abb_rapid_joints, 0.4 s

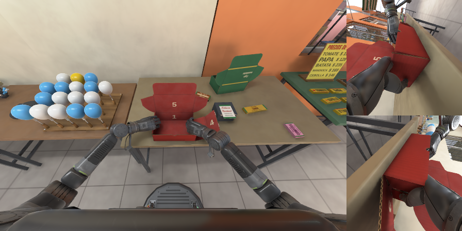R joints 7 30 -31 108 30 -31 -72, 482 -120 43, 85 -8 -52, 9 100 0, 0, tips 16 41 124, 21 52 126, 5 53 125, -12 53 122, -27 50 108. L joints 14 33 -29 98 75 -38 -87, 480 116 36, 64 -20 -74, -2 96 -27, 7, tips 13 -40 121, 21 -61 123, 4 -64 124, -12 -68 121, -27 -71 109. Torso joints 325. Base. Head 0 50. Camera 73 0 633, 63 0 -78, 0 -100 0
T_ROB_R: MoveAbsJ [7.1,29.5,-30.7,107.6,29.9,-30.6,-71.6], vmax, fine, tool0;
T_ROB_R: g_MoveTo 0.0;
T_ROB_R: Set_thumb [16.3,40.7,123.5];
T_ROB_R: Set_index [20.7,52.4,125.7];
T_ROB_R: Set_middle [4.6,53.5,125.1];
T_ROB_R: Set_ring [-12.3,53.3,121.9];
T_ROB_R: Set_little [-27.0,49.9,108.2];
T_ROB_L: MoveAbsJ [14.4,33.3,-29.4,98.3,74.8,-37.8,-87.2], vmax, fine, tool0;
T_ROB_L: g_MoveTo 6.7;
T_ROB_L: Set_thumb [13.4,-40.5,120.7];
T_ROB_L: Set_index [21.0,-60.8,123.2];
T_ROB_L: Set_middle [3.7,-63.6,124.1];
T_ROB_L: Set_ring [-12.5,-67.6,121.0];
T_ROB_L: Set_little [-27.4,-71.3,109.3];
Set_torso [325.3];
Set_base [0.0,0.0,0.0];
Set_head [-0.1,50.0];

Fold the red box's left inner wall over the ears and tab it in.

T_ROB_R: MoveAbsJ [6.6,29.3,-30.8,106.8,29.2,-28.9,-72.2], vmax, fine, tool0;
T_ROB_R: Set_thumb [21.3,67.1,110.1];
T_ROB_R: Set_index [19.5,33.8,116.3];
T_ROB_R: Set_middle [4.7,49.0,122.9];
T_ROB_R: Set_ring [-12.5,50.6,120.8];
T_ROB_R: Set_little [-26.9,50.0,108.2];
T_ROB_L: MoveAbsJ [14.2,32.8,-30.1,96.6,75.4,-37.1,-90.1], vmax, fine, tool0;
T_ROB_L: g_MoveTo 0.0;
T_ROB_L: Set_thumb [17.8,-59.2,113.3];
T_ROB_L: Set_index [20.6,-53.6,121.1];
T_ROB_L: Set_middle [4.1,-57.0,122.1];
T_ROB_L: Set_ring [-12.6,-63.6,120.2];
T_ROB_L: Set_little [-27.5,-69.7,109.3];
Set_torso [324.5];
Set_base [0.2,-0.1,0.0];
Set_head [0.0,49.9];
